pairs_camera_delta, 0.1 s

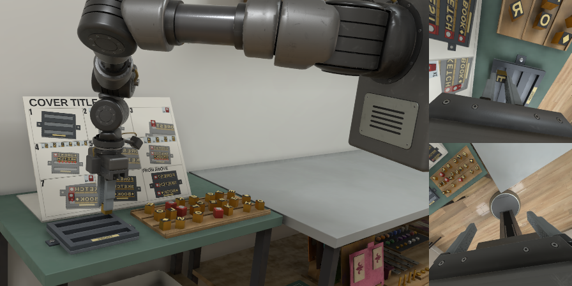R 341 -205 1008, -10 97 21, 92 1 39, 110. L -250 137 1037, -10 97 21, 64 23 -74, 20. Camera 430, 10 -97 -21

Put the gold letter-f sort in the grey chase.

R: position x=+0 y=+0 z=+0 | L: position x=+0 y=+8 z=+2 grip=-19
